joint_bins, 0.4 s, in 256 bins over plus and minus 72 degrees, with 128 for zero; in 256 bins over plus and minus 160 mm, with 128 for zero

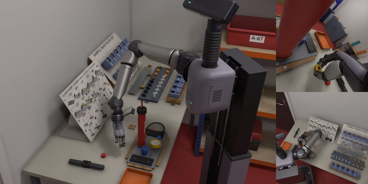R joints 99 52 36 104 -37 -20 -82, 404 -135 58, 0 0 -100, 15 99 0, 17, tips 13 23 104, 20 53 105, 6 53 106, -8 35 49. Torso joints 828. Base. Camera 675 1062 1126, -24 -81 -53, -96 28 0

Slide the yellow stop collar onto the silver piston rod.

146 131 130 131 128 98 118 8 128 128 128 128 128 128 128 128 128 128 128 128 128 128 128 128
